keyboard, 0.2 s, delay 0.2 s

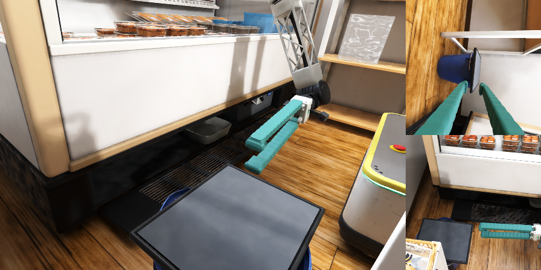R 164 322 548, -62 20 -76, -14 -98 -14, 50. Camera 616, 3 45 89, 100 -8 0

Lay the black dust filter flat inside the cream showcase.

> d1
